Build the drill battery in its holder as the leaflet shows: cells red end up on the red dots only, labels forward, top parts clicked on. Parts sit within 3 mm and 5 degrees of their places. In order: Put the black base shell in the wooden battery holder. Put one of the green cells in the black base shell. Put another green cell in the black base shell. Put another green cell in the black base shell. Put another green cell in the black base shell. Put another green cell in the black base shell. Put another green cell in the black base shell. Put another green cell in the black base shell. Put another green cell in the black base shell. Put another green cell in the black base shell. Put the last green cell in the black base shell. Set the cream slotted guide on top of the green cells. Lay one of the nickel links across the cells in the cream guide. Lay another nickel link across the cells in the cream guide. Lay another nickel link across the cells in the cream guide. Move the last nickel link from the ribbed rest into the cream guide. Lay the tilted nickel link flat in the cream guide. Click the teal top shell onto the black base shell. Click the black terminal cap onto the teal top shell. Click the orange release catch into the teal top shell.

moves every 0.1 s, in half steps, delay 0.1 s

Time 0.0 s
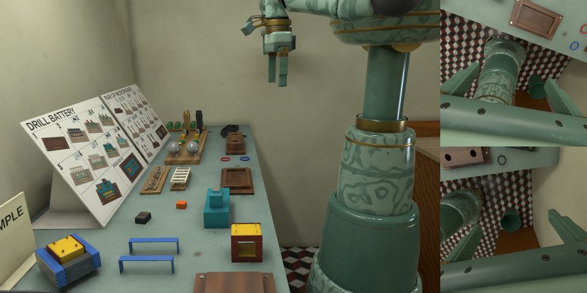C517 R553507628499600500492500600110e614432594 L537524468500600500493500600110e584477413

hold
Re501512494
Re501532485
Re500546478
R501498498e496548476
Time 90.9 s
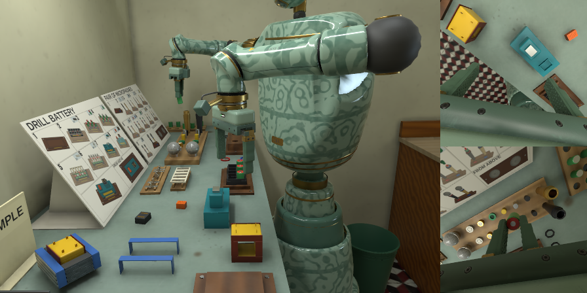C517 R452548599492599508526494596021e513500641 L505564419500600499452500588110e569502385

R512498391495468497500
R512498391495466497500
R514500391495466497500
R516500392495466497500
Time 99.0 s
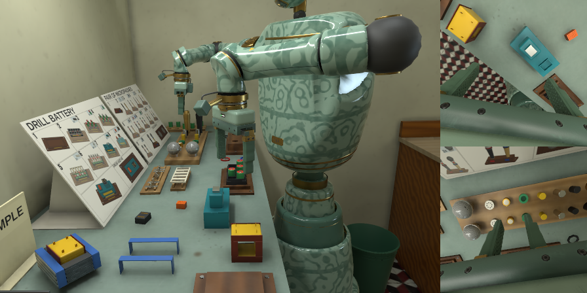C517 R456561575491600502502498600035e498500636 L505564419500600500452500588110e569502385

R505494611504534502500
R508494610505534503500e577476519
R507494612505534504500e574484513
R507494612503532504500e568488510
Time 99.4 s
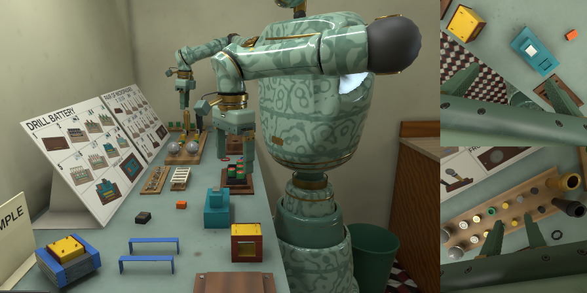C517 R457560600491599507528495596035e517492642 L505564419500600500452500588110e569502385

R507492612503532504500e559488506
R508492610505534504500e552488502
R506494609504534506500e542494500
R504494608504532506500e533500500
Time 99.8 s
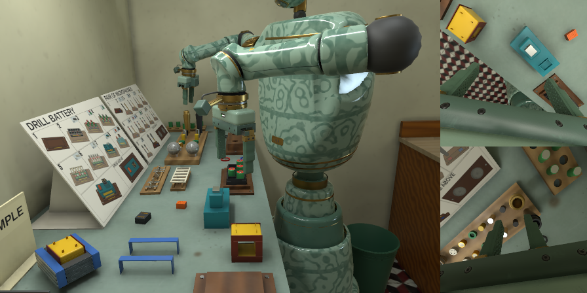C517 R459559628490599512554495584035e533490643 L505564419500600500452500588110e569502385

R505494611504532506500e524502500
R497502609504534506500e511504501
R484514605504536506500e486512502
R466530595503534508500e465524503
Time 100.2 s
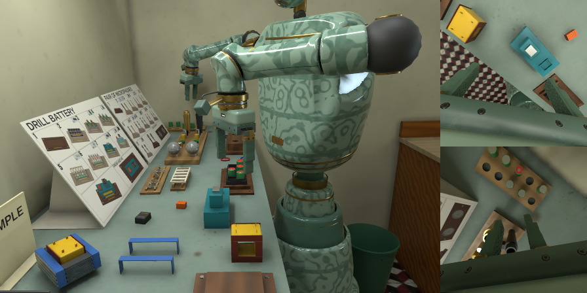C517 R459558649489598516572497570035e536490643 L506564419500600500452500588110e569502385

R450544583505534509500e444528502
R450562563504528506500
R465578537504516506500
R482576516503508504500
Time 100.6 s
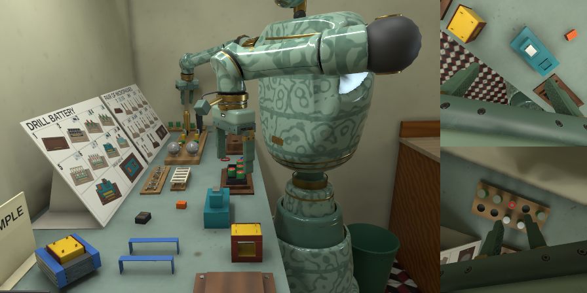C517 R450568668489597520587499549035e525496644 L505564419500600500452500588110e569501385

R494560504
R498542499
R499524497
R499512497
